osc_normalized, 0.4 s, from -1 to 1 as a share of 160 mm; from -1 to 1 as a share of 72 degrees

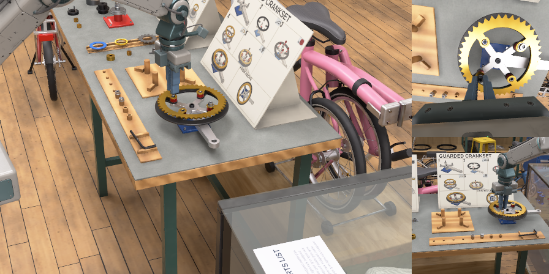R 627 -19 102, 0 0 -100, 7 -100 0, 11. Base. Camera -69 -1473 985, 40 74 -54, 88 -47 1

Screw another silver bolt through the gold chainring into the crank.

[0.000, 0.000, -0.029, 0.000, 0.000, 0.000, 1.00, 0.000, 0.000, 0.000]
